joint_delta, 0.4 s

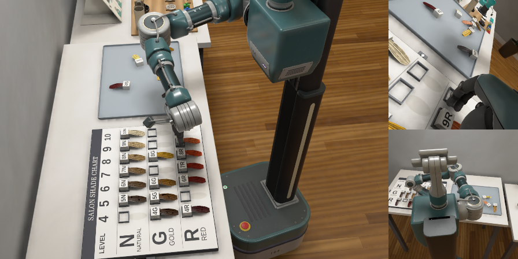R joints 86 -4 -101 88 97 -115 -165, 398 85 48, -3 0 -100, -21 -98 1, 35, tips 14 22 124, 24 72 125, 6 72 125, -10 40 65, -22 39 60. Torso joints 678. Base. Camera 669 978 1070, -23 -65 -73, -94 34 0

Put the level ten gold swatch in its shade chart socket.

R583502508515580495499501t500500500i500500500m500500500r500500500l500500500 B500500500
